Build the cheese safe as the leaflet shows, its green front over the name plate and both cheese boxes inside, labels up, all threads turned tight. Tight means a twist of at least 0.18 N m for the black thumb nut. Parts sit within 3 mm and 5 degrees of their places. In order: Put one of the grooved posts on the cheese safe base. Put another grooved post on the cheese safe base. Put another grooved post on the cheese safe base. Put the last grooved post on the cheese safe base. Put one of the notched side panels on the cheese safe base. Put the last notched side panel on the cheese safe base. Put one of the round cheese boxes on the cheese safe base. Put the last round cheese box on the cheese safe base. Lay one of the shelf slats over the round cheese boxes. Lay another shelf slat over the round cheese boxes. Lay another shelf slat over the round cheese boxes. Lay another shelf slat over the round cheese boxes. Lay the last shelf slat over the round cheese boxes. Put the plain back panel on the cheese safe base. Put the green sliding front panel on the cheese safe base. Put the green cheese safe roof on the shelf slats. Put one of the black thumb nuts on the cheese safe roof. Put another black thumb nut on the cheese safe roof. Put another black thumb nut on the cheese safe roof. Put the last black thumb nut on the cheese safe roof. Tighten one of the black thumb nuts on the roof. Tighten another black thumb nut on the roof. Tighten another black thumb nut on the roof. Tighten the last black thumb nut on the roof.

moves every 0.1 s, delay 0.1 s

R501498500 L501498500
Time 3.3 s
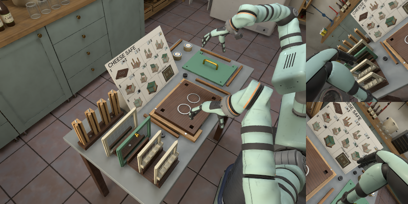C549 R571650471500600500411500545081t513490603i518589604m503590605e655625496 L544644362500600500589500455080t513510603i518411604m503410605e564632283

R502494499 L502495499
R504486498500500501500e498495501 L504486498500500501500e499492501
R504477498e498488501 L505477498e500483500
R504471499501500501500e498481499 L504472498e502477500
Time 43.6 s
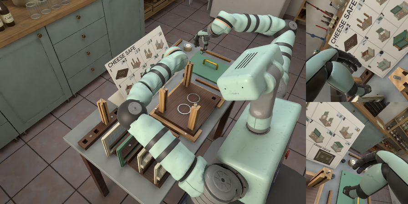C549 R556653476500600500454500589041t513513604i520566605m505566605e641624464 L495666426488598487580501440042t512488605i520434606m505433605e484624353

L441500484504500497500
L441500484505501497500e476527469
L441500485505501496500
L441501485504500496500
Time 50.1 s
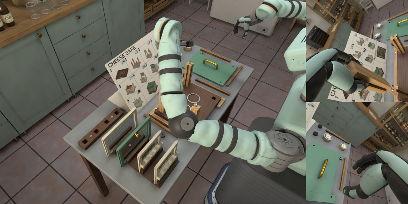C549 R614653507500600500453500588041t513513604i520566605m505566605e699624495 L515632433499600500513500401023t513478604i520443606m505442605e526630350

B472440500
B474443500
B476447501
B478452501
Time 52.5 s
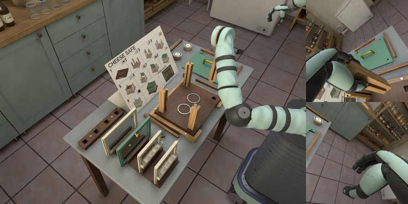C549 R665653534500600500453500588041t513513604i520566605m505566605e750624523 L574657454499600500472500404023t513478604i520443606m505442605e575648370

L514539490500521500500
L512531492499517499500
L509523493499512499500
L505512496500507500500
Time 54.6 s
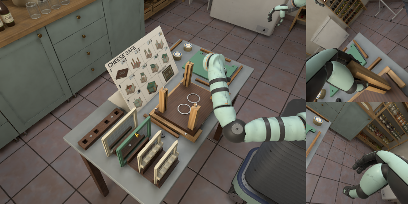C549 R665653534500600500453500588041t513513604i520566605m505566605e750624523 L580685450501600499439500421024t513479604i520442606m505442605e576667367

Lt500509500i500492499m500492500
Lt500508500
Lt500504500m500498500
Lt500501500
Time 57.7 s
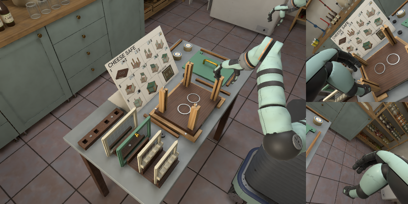C549 R665653534500600500453500588041t513513604i520566605m505566605e750624523 L570643411500600501589500455040t512488604i520435605m505434605e588627330

L497488482499477500500
L498491487499484500500
L499494493499491500500
hold
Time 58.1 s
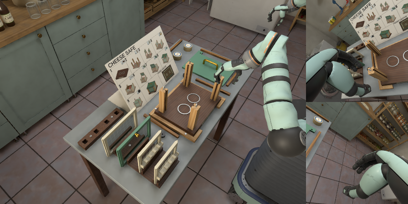C549 R665653534500600500453500588041t513513604i520566605m505566605e750624523 L568639404500600501599500484040t512488604i520435605m505434605e589622330

hold
hold
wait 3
L501499500
hold
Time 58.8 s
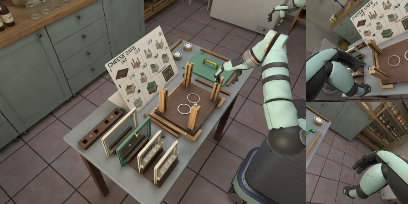C549 R665653534500600500453500588041t513513604i520566605m505566605e750624523 L568639404500600500599500485040t512488604i520435605m505434605e589622330

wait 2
L502498499
L502498500
L502498502e503492502
L501498503e506487500
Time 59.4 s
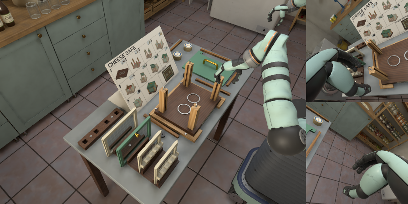C549 R665653534500600500453500588041t513513604i520566605m505566605e750624523 L568639404500600500599500485040t512488604i520435605m505434605e589622331

Le506489499
L501498500
hold
Le501497501
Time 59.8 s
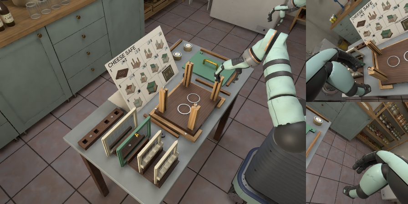C549 R665653534500600500453500588041t513513604i520566605m505566605e750624523 L569638405500600500599500486040t512488604i520435605m505434605e592618330

hold
hold
L495502494500501501500t500498500i500501500m500502500
L488507487500503501500t500495500i500505500m500505500
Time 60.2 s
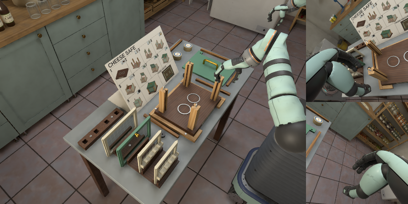C549 R665653534500600500453500588041t513513604i520566605m505566605e750624523 L569638405500600500599500485040t512488604i520435605m505434605e592617330

L481513480500505500500m500505500
L474517473500507500500t500495500i500504500m500505500
L467521468500509500500t500496500i500504500m500505500
L463524464500510500500t500496500i500504500
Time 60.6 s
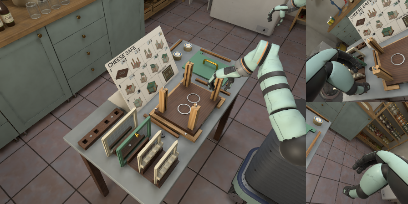C549 R665653534500600500453500588041t513513604i520566605m505566605e750624523 L560644397500600500598500478031t512483604i520439605m505439605e595622321

L462526463500510501500t500498499i500501500m500501499
L462526463500510501500t501493499i500502500m500503499
L461526462500510501500t500499500i500499500m500501500
L460526462501510501500t500495500i500502500m500503500
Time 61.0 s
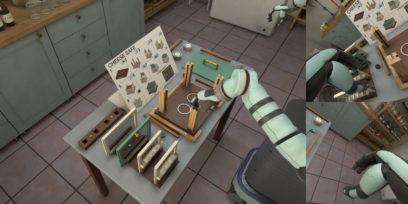C549 R665653534500600500453500588041t513513604i520566605m505566605e750624523 L543656382501600499593499463024t513479604i520442605m505443605e603626311

L461526463501510501500t500502501i500500501m500499501
L462526463500510501500i500501500
L463525464500509501500
L465524466500509501500t500501500
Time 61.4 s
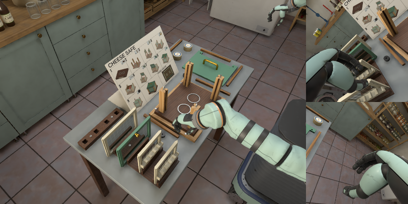C549 R665653534500600500453500588041t513513604i520566605m505566605e750624523 L528667367500600500587500451021t513477604i520443606m505444605e605628309

L471519473500507501500
L479513481500505501500
L490506490
hold
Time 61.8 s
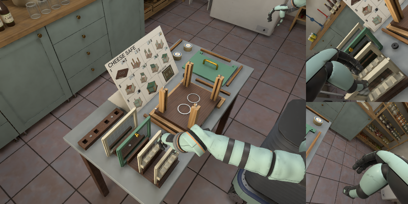C549 R665653534500600500453500588041t513513604i520566605m505566605e750624523 L513677353500600500580500440022t513478605i520443605m505443606e599630313

hold
hold
hold
hold
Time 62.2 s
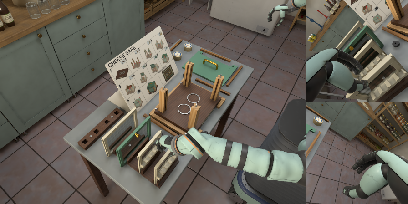C549 R665653534500600500453500588041t513513604i520566605m505566605e750624523 L512678352499600500580500439022t513478605i520443605m505443606e599630313

hold
L501498501
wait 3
L501506500
L502513500500501499500
L502514500
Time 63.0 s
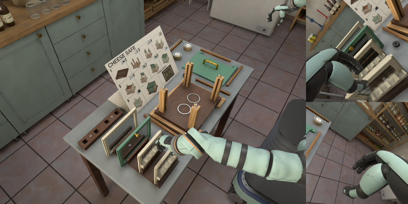C549 R665653534500600500453500588041t513513604i520566605m505566605e750624523 L512679352499600500580500440022t513478605i520443605m505443606e599630314

L501511500
hold
hold
L502498500
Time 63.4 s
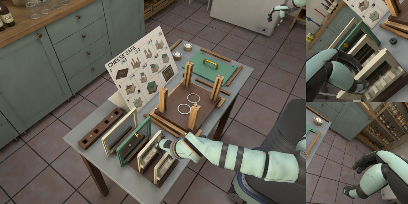C549 R665653534500600500453500588041t513513604i520566605m505566605e750624523 L512684352500600500579500439022t513478605i520443605m505443606e598631314

hold
L501499500t500497500i500502501m500503500
Lt500495500i500504501m500506500
L501500500500499500500t500495500i500505500
Lt500495500i500507500m500506500
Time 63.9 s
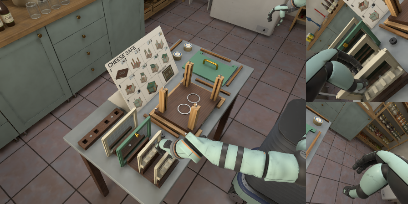C549 R665653534500600500453500588041t513513604i520566605m505566605e750624523 L512685352500600500579500439016t513475605i520446606m505447606e598631314

L501499500t500495500i500507500m500506500
Lt500495500i500506500m500506500
Lt500499499m500502499
Lt500492497i499504498m500503498
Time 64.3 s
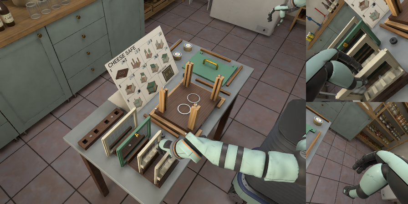C549 R665653534500600500453500588041t513513604i520566605m505566605e750624523 L512685353500600500580500439009t513473605i520452606m505452606e598631314

L501498500t501486495i498506497m500505497
L501490500t501483494i498507497m500506497
L502480500
L502471501500499501500i499508497m500507497
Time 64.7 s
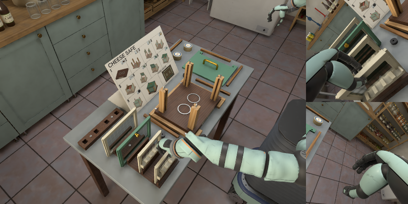C549 R665653534500600500453500588041t513513604i520566605m505566605e750624523 L512683353500600500580499439007t513472604i520452606m505452606e598631314

L503465504500497501500t502485495
L504468512500492500500
L506473520500487500500
L508475529499481500500
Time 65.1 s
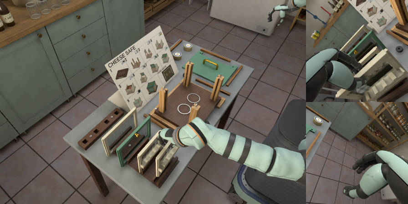C549 R665653534500600500453500588041t513513604i520566605m505566605e750624523 L513670356500600500585500447007t513472604i521452606m506452606e599629314

L510474535499476500500
L510472539499474500500
L510471539499473500500
L510471540499473500500
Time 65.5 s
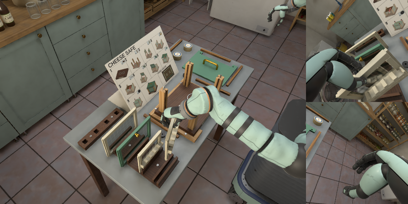C549 R665653534500600500453500588041t513513604i520566605m505566605e750624523 L516659371500600498598499480007t513472604i521452606m506452606e596628318

L511472540499473501500
L511472540499472500500e481486545
L511472540499472499500e484481552
L511472540499473499500e488478558
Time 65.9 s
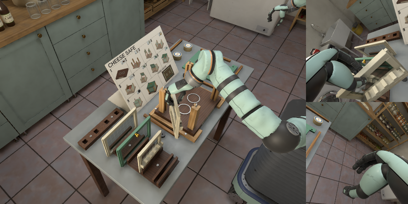C549 R665653534500600500453500588041t513513604i520566605m505566605e750624523 L520647389501600497598500522007t513472604i521452606m506452606e587624334

L511473539499473499500
L510474538498474499500
L510475536498475500500
L509483531499478500500t503485495m498508496
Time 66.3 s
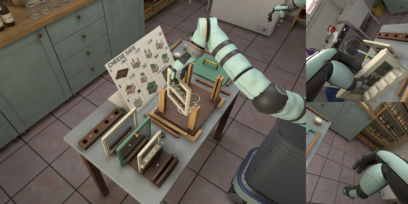C549 R665653534500600500453500588041t513513604i520566605m505566605e750624523 L524636406504600496581499558007t513472604i521452606m506452606e584614359

L508494526500482500500
L507505520500486500500e509498540
L505511514499489501500
L503507507500494501500
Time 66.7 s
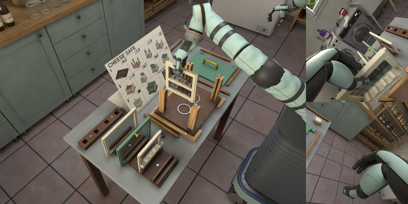C549 R665653534500600500453500588041t513513604i520566605m505566605e750624523 L527635417505600496563500577007t514472604i521452606m504452605e588609381

hold
hold
L502499497500500500500
L502499498
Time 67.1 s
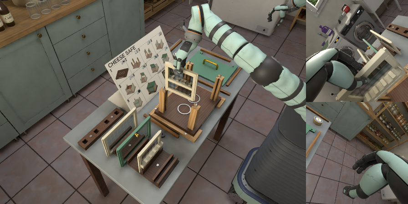C549 R665653534500600500453500588041t513513604i520566605m505566605e750624523 L527637419505600497561500579007t514472604i521452606m504452605e589610384

Lt501484495m500506497
hold
hold
L501498497
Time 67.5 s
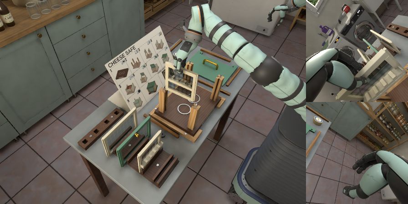C549 R665653534500600500453500588041t513513604i520566605m505566605e750624523 L527637419505600496561500579007t513472605i521452606m505452605e589610384

L501499496
hold
hold
hold
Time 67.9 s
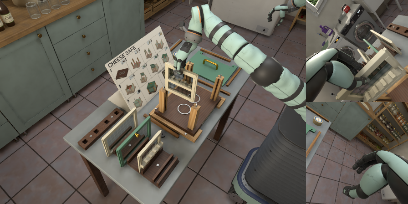C549 R665653534500600500453500588041t513513604i520566605m505566605e750624523 L527637418505600496561500580007t513472605i521452606m505452605e589610383

L501502499500500499500
L501505498499501498500
L501505498
L501504498
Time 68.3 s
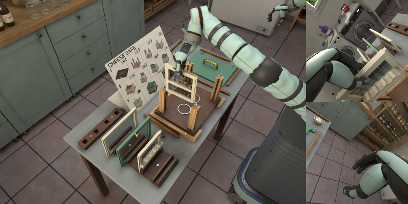C549 R665653534500600500453500588041t513513604i520566605m505566605e750624523 L527639418506600495561500579007t513472605i521452606m505452605e588610384

L501504499
L501504499
L501502499
hold
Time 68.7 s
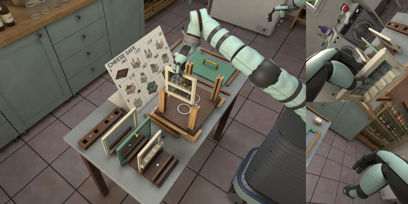C549 R665653534500600500453500588041t513513604i520566605m505566605e750624523 L527641418506600495561500579007t513472605i521452606m505452605e588611383

hold
L501499499501499500500
hold
L502501497502500501500
L503502496502500502500
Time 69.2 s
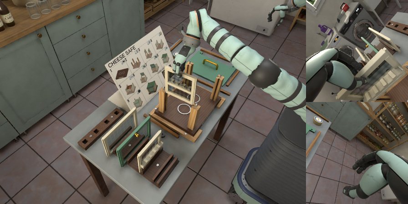C549 R665653534500600500453500588041t513513604i520566605m505566605e750624523 L526641418506600496561499580007t513472605i521452606m505452605e588611383

L504502496501500502500
L504503497501500502500
hold
L502499498
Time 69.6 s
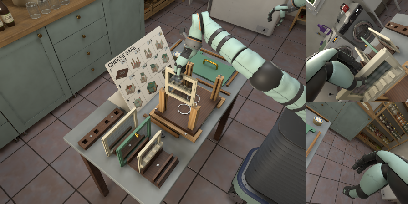C549 R665653534500600500453500588041t513513604i520566605m505566605e750624523 L527643417503600498561499579007t513472605i521452606m505452605e587610378

hold
hold
L502507497501500501500
L503517496502501501500
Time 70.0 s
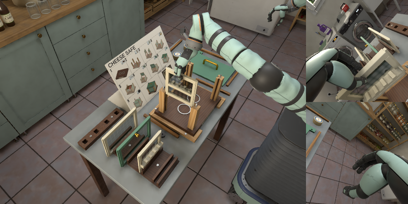C549 R665653534500600500453500588041t513513604i520566605m505566605e750624523 L528644417503600499561499579007t513472605i521452606m505452605e587610378

L502527497
L501535498501500500500
L501540499
L500542499
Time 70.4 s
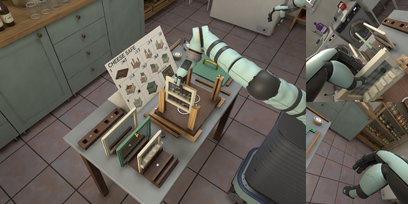C549 R665653534500600500453500588041t513513604i520566605m505566605e750624523 L528658417502600500561499579007t513472605i521452606m505452605e584614373

L501538499
L501532499
L501522499
L501514499
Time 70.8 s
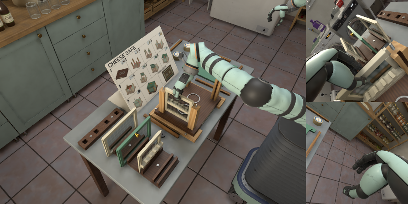C549 R665653534500600500453500588041t513513604i520566605m505566605e750624523 L528675417502600500561498579007t513472605i521452606m505452605e581620371

L502508499
L501505499
hold
L501499499
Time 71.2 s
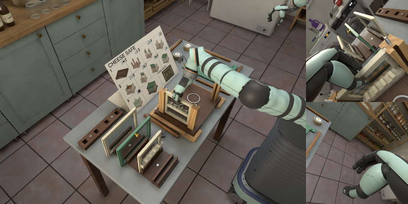C549 R665653534500600500453500588041t513513604i520566605m505566605e750624523 L528678417502600500561498579007t513472605i521452606m505452605e580623371

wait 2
Lt500488496i498506498m500505498
Lt500496499i499502499m500502499
Lt500501500i500499500m500499500
Lt500501500m500499500
Lt500502500i500498500m500498500
Lt500502500i500498500m500497500
Lt500505500i500493500m500494500
Lt500505500i500493500m500493500
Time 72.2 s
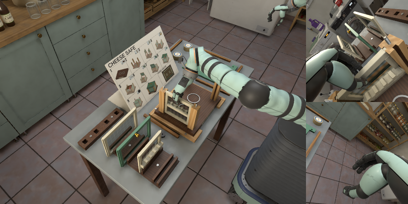C549 R665653534500600500453500588041t513513604i520566605m505566605e750624523 L528679417502600500561498579012t513475605i520450606m505449606e580623371

Lt500503500
hold
Lm501499500
hold
